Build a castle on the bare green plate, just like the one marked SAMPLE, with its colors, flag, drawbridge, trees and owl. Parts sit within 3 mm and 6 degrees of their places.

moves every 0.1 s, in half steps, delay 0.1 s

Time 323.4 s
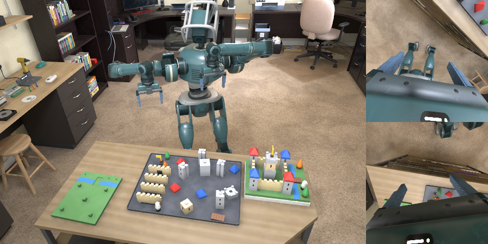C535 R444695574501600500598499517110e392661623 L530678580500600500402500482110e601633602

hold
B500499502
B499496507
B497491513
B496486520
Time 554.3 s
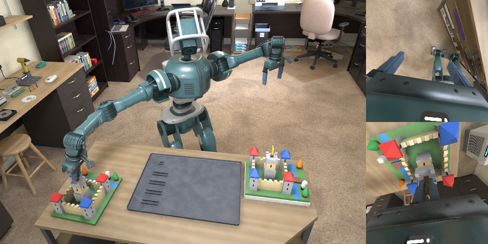C535 R368712459473596507471499404011e396673528 L614678592500600500415500447110e623656659

R501506494500492500500
R497506495
R497506495500502500500
R499506496500506500500
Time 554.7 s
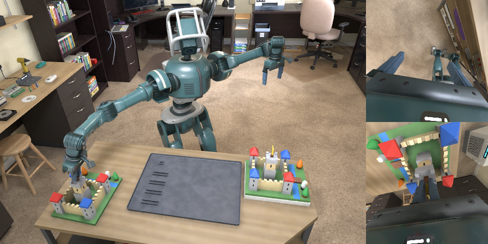C535 R368712459472596507474500403011e397673527 L614678593500600500415500447110e623656659

R499508496500506500500
R496506497500500500500
R496506499498494500500
R498508500498492500500
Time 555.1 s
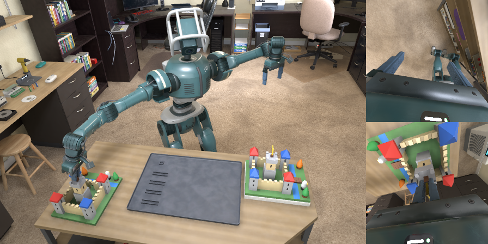C535 R368712459473596508472500404011e398673526 L614678593500600500416500447110e623656659

R498506502500500500500
R496506501502506500500
R498506502502506500500
R499508504500502500500
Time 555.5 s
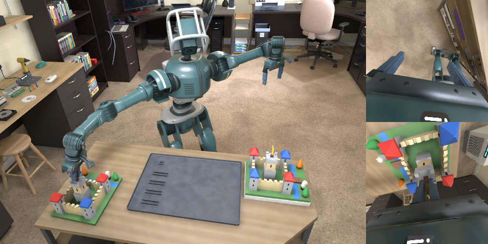C535 R368712459473596507473499404011e397673527 L614678593500600500416500447110e623656659

R499506504500496500500
R500506502502494500500
R500506500502498500500
R502506500500504500500
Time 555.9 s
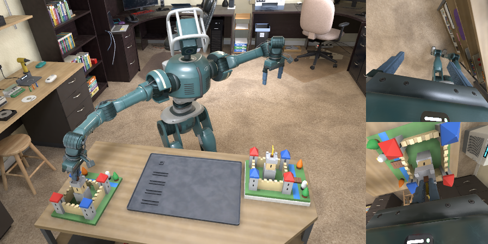C535 R368712460473596507474499404011e396673528 L614678593500600500415500447110e623656659

R500502500500506500500
hold
R500504498
R500506500
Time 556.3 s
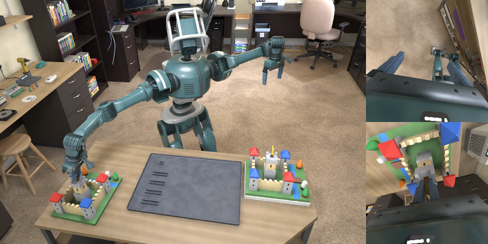C535 R368713460473596508471500404011e396673528 L614678592500600500416500447110e623656659

R500506500
R500506500
R500508500
R500506500502500500500
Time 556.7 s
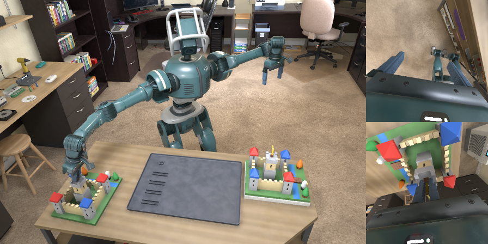C535 R368715460473596508471499404011e396674528 L614678592500600500415500447110e623656659

R500506500
R500508500
hold
R500510500
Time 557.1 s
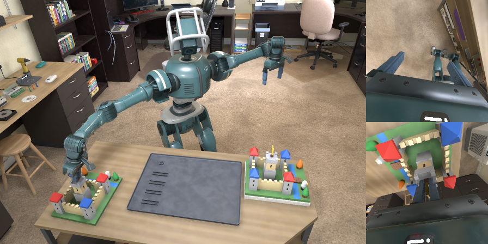C535 R368715460472596508471500404011e396674528 L614678593500600500415500447110e623656659

R500510500502500500500
R500508500
R498508500502500500500
hold
R500502500500500500500
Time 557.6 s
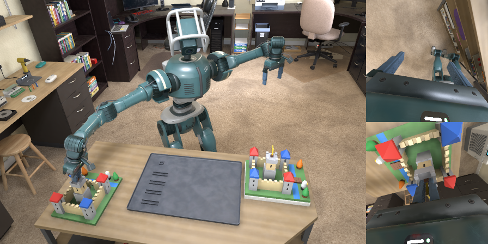C535 R368715460472596508471500404011e396674528 L614678593500600500415500447110e623656659

hold
R498502500
hold
hold
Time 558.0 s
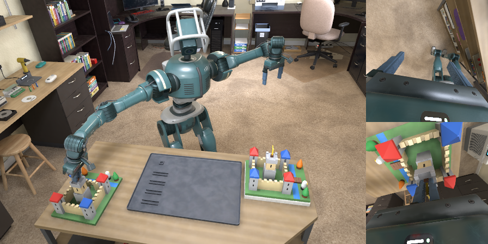C535 R368715460472596508471499404011e396674528 L614678592500600500416500447110e623656659

R500502500500500500510
hold
hold
hold
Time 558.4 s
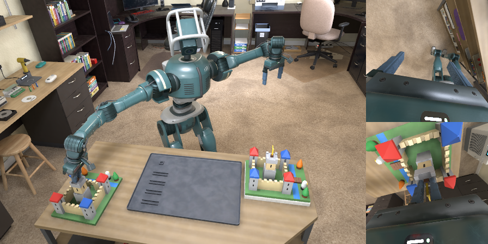C535 R368715460472596508471500404020e396674528 L614678592500600500416500447110e623656659

R498498500
R498478500
R500452498
R502426498
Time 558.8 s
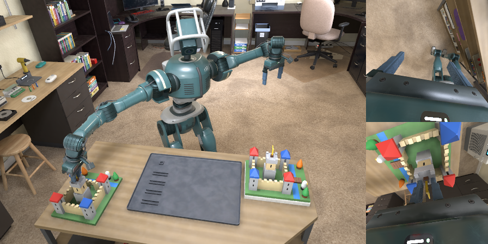C535 R367712460472596508471500404021e396673528 L614678592500600500415500447110e623656659

R502410500500500500540
R506424503500500500540
R511448504500500500540
R514464503500498502539
